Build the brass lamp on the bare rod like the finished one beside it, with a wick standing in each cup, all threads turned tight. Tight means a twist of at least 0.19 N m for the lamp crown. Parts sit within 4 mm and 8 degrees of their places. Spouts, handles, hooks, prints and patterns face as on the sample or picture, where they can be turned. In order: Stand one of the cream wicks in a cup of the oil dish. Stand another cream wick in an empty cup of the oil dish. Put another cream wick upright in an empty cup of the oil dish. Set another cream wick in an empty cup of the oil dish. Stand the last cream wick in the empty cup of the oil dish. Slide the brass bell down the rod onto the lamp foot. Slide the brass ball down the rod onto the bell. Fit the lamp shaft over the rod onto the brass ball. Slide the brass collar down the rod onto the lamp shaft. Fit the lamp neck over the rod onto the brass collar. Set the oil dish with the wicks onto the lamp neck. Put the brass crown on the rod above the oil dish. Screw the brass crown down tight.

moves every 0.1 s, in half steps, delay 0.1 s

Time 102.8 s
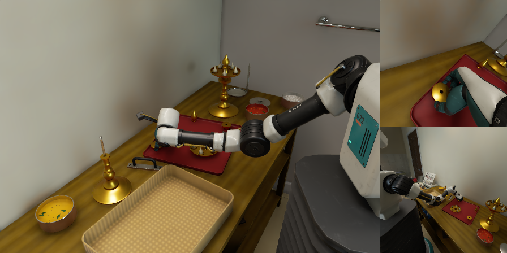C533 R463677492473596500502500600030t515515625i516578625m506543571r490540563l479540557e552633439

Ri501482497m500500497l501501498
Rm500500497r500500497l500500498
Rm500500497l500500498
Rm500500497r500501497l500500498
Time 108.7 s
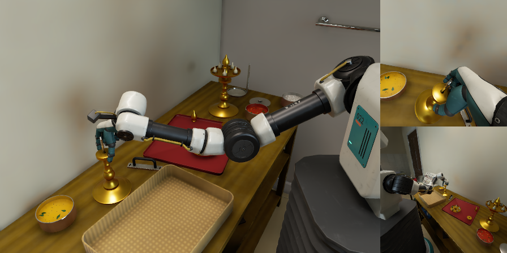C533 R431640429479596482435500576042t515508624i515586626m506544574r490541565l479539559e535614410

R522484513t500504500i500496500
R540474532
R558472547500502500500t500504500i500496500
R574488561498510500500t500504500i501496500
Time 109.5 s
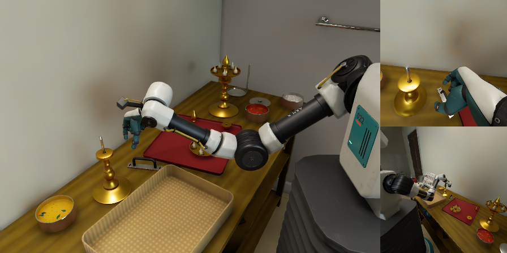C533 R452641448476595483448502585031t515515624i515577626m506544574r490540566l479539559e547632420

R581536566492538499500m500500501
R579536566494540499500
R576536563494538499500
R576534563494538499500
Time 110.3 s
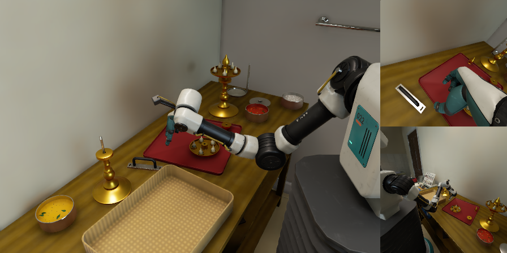C533 R481656473467594488496511599034t515513624i515581626m506544575r490540567l479539559e568645438

R581538568494534499500
R580536564494530499500
R570530559496524499500
R553522542498516500500
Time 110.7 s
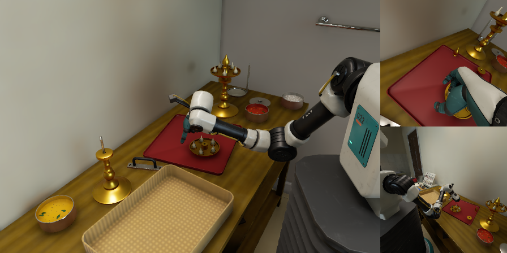C533 R494662485466593491514515598034t515513624i515581626m506544575r490540567l479539559e578646448

R536514529498510500500
hold
R508498503
hold
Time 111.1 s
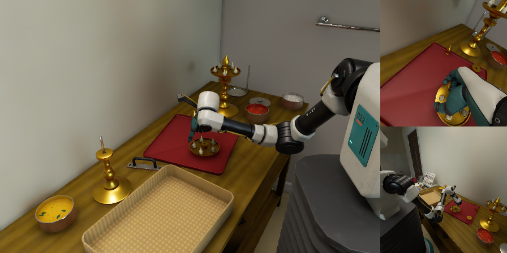C533 R500665490465593492520516597034t515513624i515581626m506544575r490540567l479539559e586645456

hold
R500498498
R500492498
R500476498e498480500
R500456498e500462498
R500444498e501446496
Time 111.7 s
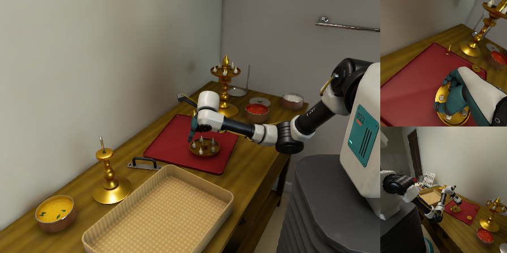C533 R500664490465593491520516597034t515513624i515581626m506544575r490540567l479539559e586645456

R502452498e503448494
R502466498e503460496
R502484498
hold
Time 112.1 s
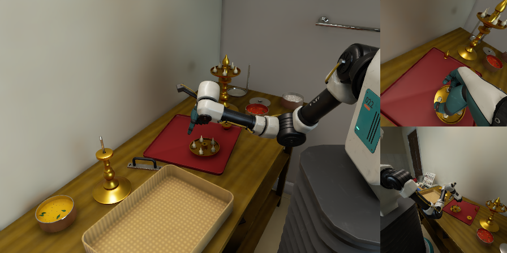C533 R500655490465593492520516597034t515513624i515581626m506544575r490540567l479539559e586635455

hold
hold
hold
R502496498
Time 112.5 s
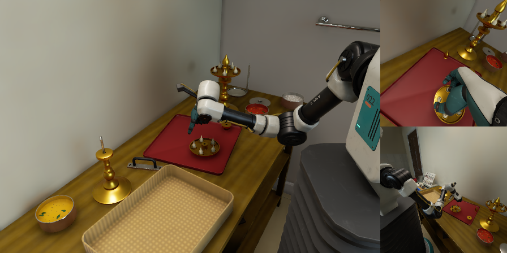C533 R500655490465593491520516597034t515513624i515581626m506544575r490540567l479539559e586635455

R509498505502502500500
R520502513502504500500
R540508530504508501500
R557514542506512501500
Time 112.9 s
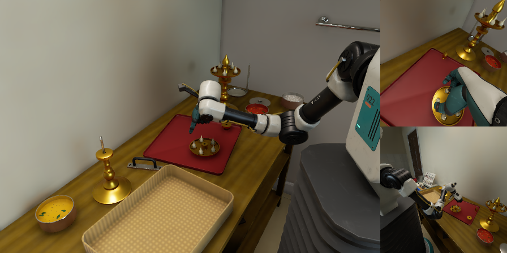C533 R502656492465593493522515596034t515513624i515581626m506544575r490540567l479539559e588635456

R573520555510520501500
R580522560512526502500
R584524562514528502500
R584524562514530500500
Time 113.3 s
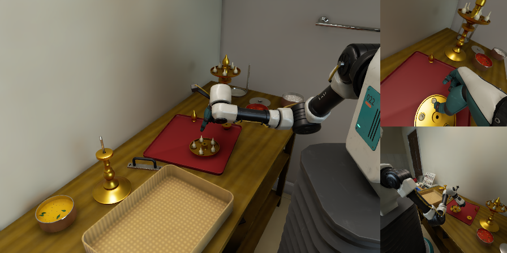C533 R515660503464593504535510593034t515513624i515581626m506544575r490540567l479539559e601631466

R584524562512530500500
R582522562512528500500
R576522559512524502500
R567520552510518501500
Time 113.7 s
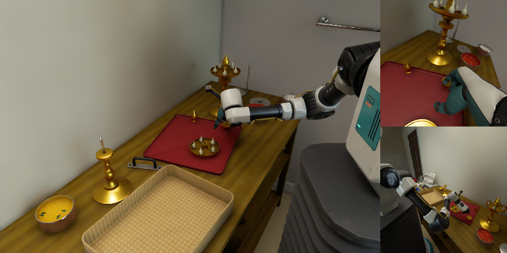C533 R531665516466592518551503586034t515513624i515581626m506544575r490540567l479539559e614623476

R551514538506512501500
R533506525502508498500
R515500510
R504498503
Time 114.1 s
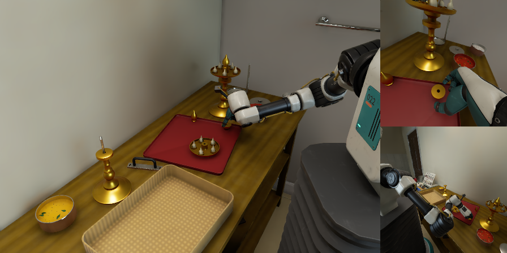C533 R540668523467591524558500581034t515513624i515581626m506544575r490540567l479539559e621613484

R500498498
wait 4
R498498500
hold
hold
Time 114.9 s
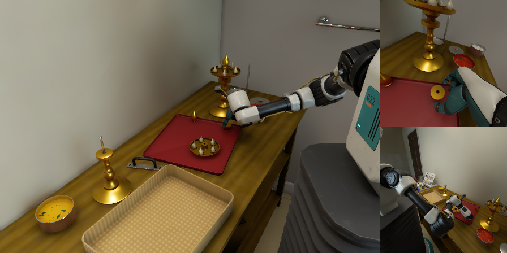C533 R540668523467591524558500581034t515513624i515581626m506544575r490540567l479539559e621614484

hold
R496500501
R495506505
R492516511
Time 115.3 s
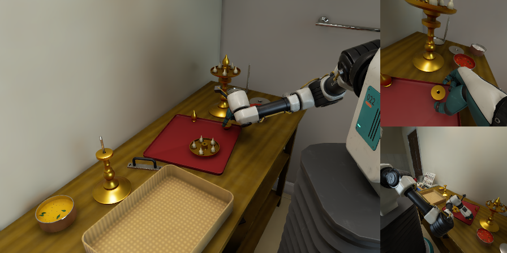C533 R540669524467591524558500581034t515513624i515581626m506544575r490540567l479539559e621614484

R492524511
R495524507
R498516502
R500506500502500502500
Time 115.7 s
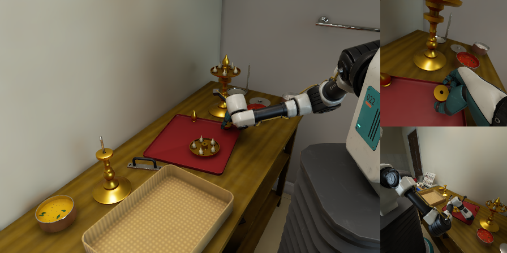C533 R539673526467592524558500581034t515513624i515581626m506544575r490540567l479539559e619619480

R500500498
hold
Rt500506500i500495500
hold
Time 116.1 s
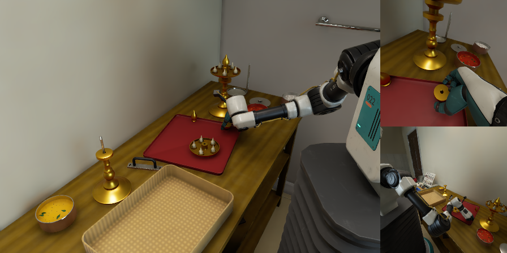C533 R539674526466591524558500581032t515514625i515579626m506544575r490540567l479539559e619620479

Ri500495500
Rt500504500i500495500
Rt500504500i500495500
Rt500503499i500496499m500500499r500500499
Rt500510498i501490498m500500497r500500497l500501498
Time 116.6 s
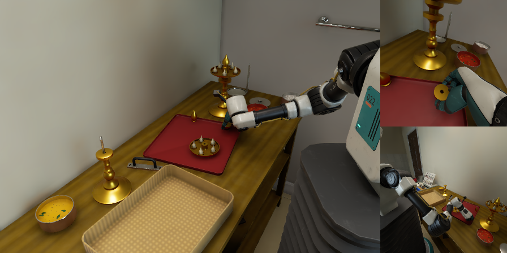C533 R539674526466591524558500581025t515519625i515574626m506544575r490540566l479539559e619619479

Rt501516497i502484497l501500497
Rt501517497i502484497m500500497r500500497l501500497
Rt502518496i502483496m500500497r500500497l501500497
Rt501518496m500500497r500500497
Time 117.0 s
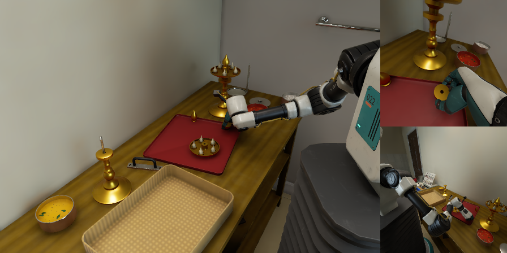C533 R539674526466591524558500581024t515520624i516573625m506544571r490540563l479539556e619620479

Rm500500497r500500497l500500498
Rm500500497r500500497l500500498
hold
R500490498m500500497r500501498l500501498
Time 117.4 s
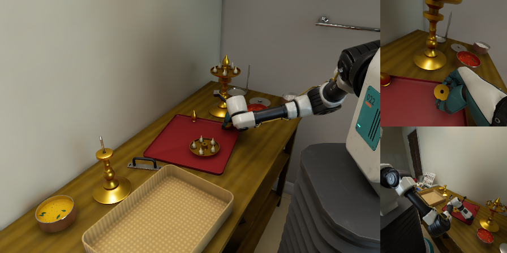C533 R539674526466591524558500581023t515520624i516573625m506544567r490540559l479539553e619620479

R500480500
R493462493500498500500t502518496m500500497r500501498
R482442483500496500500
R463434464500490498500m500501498r499501499l500501499
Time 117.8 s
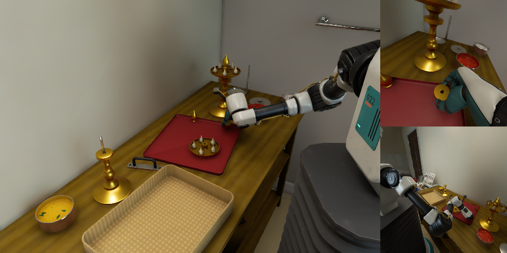C533 R538669525466591524557500582023t515520624i516573625m506544564r490541557l479540552e619616482

R439440447500484498500
R421450432500476500500
R413454427500472500500r500502499l500501500
R413454427500468500500
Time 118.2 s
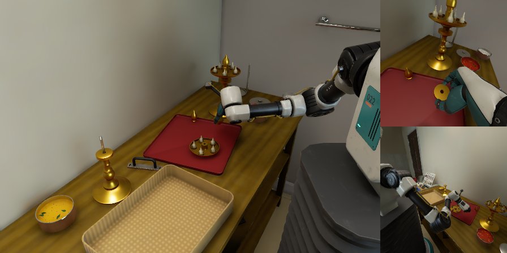C533 R525659514464591519546500589024t515520624i516573625m506545562r490542556l478541551e611624475

R415454427500466500500
R415454427500464500500
R417454430502462500500
R417454430500460502500
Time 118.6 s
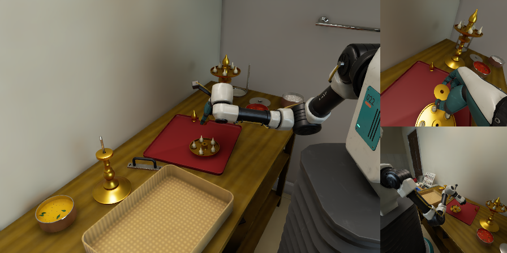C533 R508651500461591510524500597024t515520624i516573625m506545562r490543556l478542551e597633462

R419456432500458502500
R421456432500458500500
R421456432502458500500
R423458432500460500500
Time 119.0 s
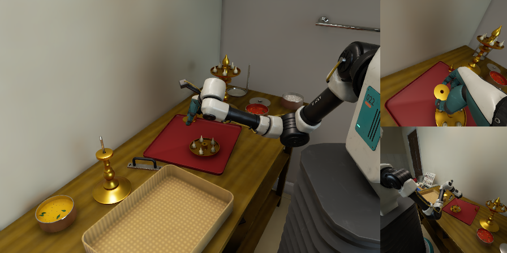C533 R495644489460592500500500600024t515520624i516573625m506545562r490543556l478542551e588636455

R422458434500458502500
R422456434500458502500
R422456434500458502500
R423454432500460500500
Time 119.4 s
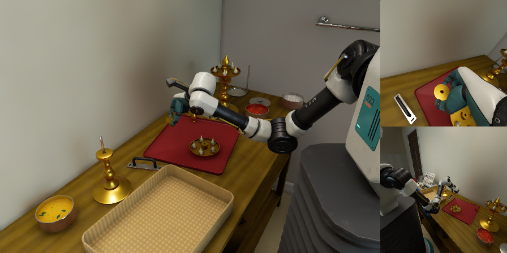C533 R480637476461591490474500596024t515520624i516573625m506545562r490543556l478542551e576635445

R421454432500460500500
R419454430500460500500
R417454428500458502500
R417454428500460502500
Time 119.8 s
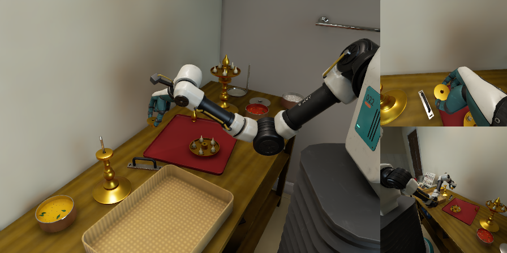C533 R462629461466592478446500584024t515520624i516573625m506545562r490543556l478542551e558628435

R417452430500464502500
R415452427500466500500
R415452427500470500500
R421454430500472500500
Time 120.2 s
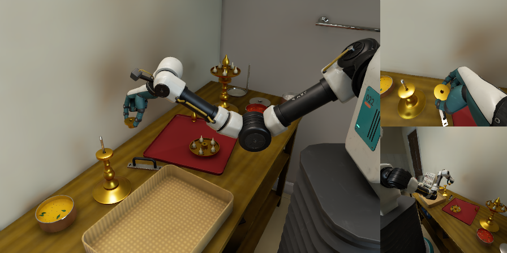C533 R448622450471592472430500571024t515520624i516573625m506545562r490543556l478542551e549620429

R430456438500478502500
R445464450500484502500
R463474464500490502500
R481484479
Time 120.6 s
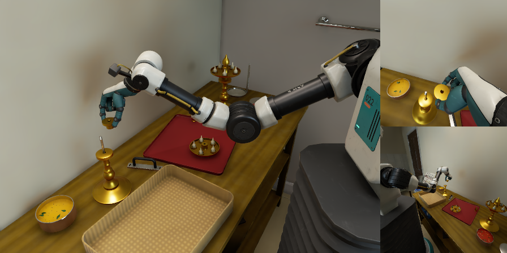C533 R434615438476592468420500561024t515520624i516573625m506545562r490543556l478542551e537606422

R493490489
hold
hold
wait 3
R504494499
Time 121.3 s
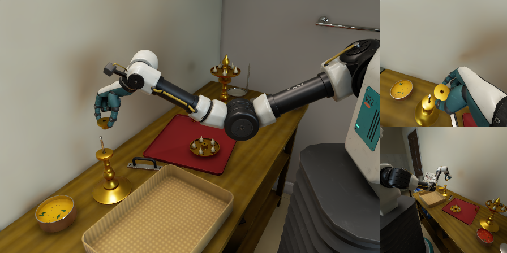C533 R433614437475591468420500560024t515520624i516573625m506545562r490543556l478542551e536604422

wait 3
R501498490
R497500481
R491504466
R488506460
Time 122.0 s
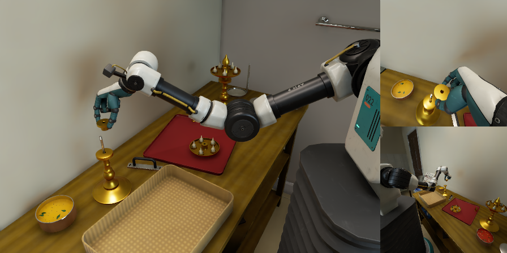C533 R433615435476591468420500560024t515520624i516573625m506545562r490543556l478542551e536605421

R489512464
R495518475
R500522488
R503526494
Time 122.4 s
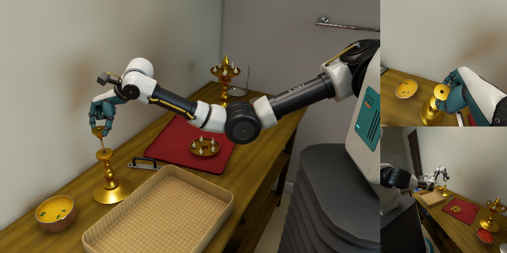C533 R431619429476591468420500560024t515520624i516573625m506545562r490543556l478542551e536605416

R502538498
R502548498
R502554498
R502546498
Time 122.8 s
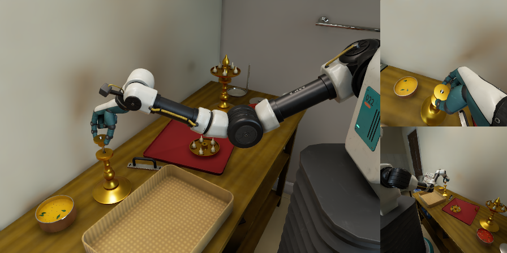C533 R431626429476591468420500560024t515520624i516573625m506545562r490543556l478542551e538607416

R502534500
R502522498t502513498i501487498
R502508498t501504499i500495499
Rt500499500i500501500
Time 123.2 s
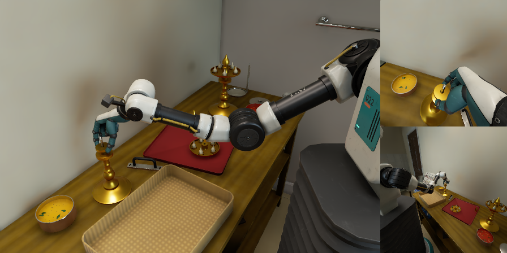C533 R430633429475591468420500560024t516520624i515573625m506545562r490543556l478542551e539610417

Rt499497500i500503500
Rt499496500i500505500
R502498498t499493500i500508500m500499505r500498504l501498503
Rt500495500i500505500m500499506r500499503l500499503
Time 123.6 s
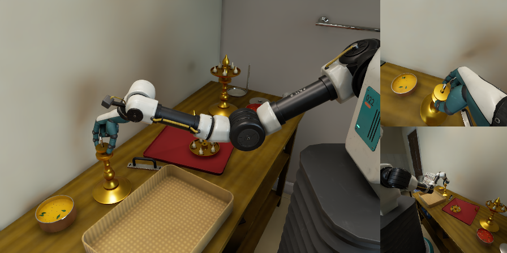C533 R430634429475591468420500560032t515514624i515579625m506544564r490542557l478541552e539610417

Rm500501507r500498506l501498505
Rm500500506r500500504l500499503
Rm500500505r500500504
Rr500500502l500500502
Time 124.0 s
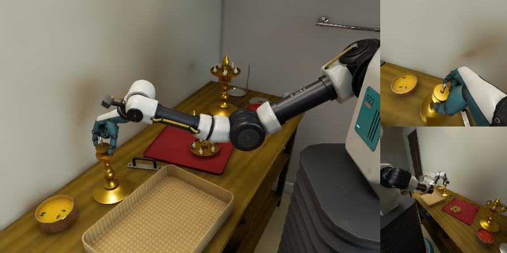C533 R430634429475591468420500560036t515512624i515582625m506544572r490541562l478540556e539610417

Rm500500502r500500502
Rr500500502
Rl501500502
R506492503r500499501
R513486510r500499501
R526478528t500511500i500489500
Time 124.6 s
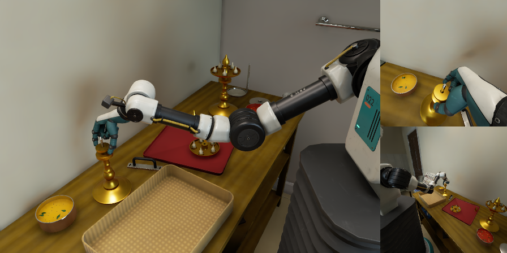C533 R431633430475591468420500560036t515511624i515582625m506544574r490541566l479539559e540610417

R544472547502498500500t500505500i500496500
R562482559502498498500i500497500
R580504562505496497500t500503500i500496500
R589526559507494495500
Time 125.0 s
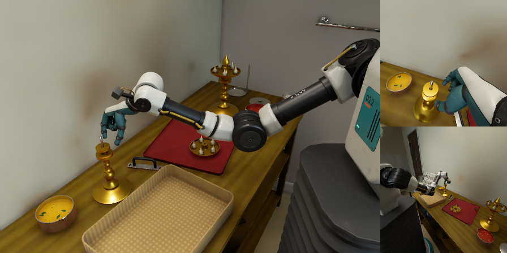C533 R438630437476592468420499560028t515517624i515576626m506544574r490540566l479539560e543615422

R593534560509494495500t500504500
R593536558511492493500i500496499
R594536560511492493500t500509498i501490498m500500498r500500498l500500498
R593536558511490493500t500502500i500497500m500499500r500500499l500499500
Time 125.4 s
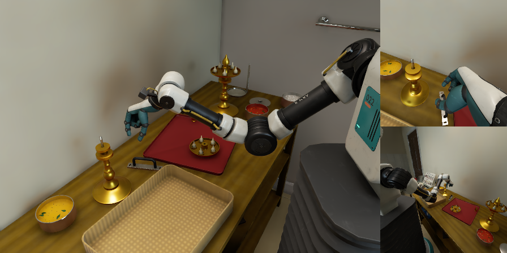C533 R457637450480594473417499556020t515521624i515570625m506544574r490540566l479539559e559628435

R593536560511490492500i499503501m500500501r500500501l500500501
R593538558513490492500r500500501l500500501
R591536557513490492500
R591538557513490492500
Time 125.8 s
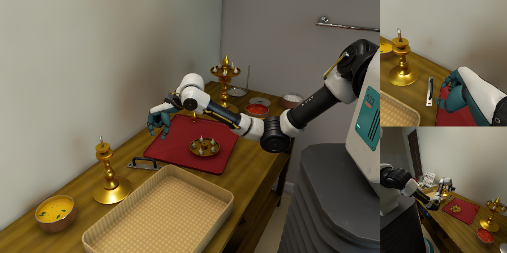C533 R472644461485597479414498551018t515523624i515570626m506544574r490540566l479539560e571633445

R591536557513490492500
R593536558513492492500
R593536558513492494500
R593538558511492493500
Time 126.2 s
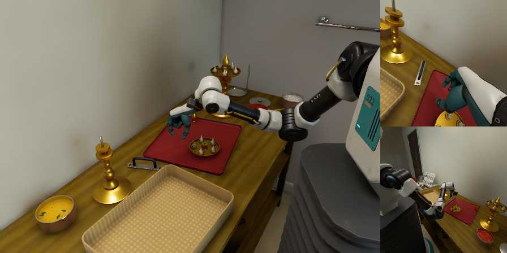C533 R491652474492599488411499545019t515523624i515570626m506544575r490540566l478539560e596631466

R591540557509494495500
R585544555509494495500
R578546549509494495500
R561544537507494495500
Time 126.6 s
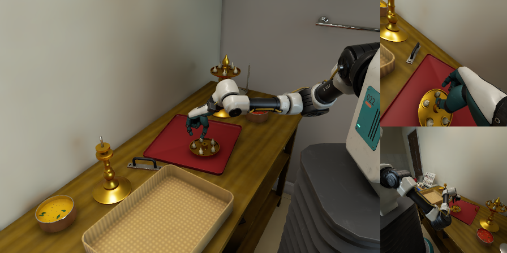C533 R506659484495600493409498542019t515523624i515570626m506544575r490540566l478539560e612619480

R537538521505496495500
R517524508
R504512501502498498500
hold
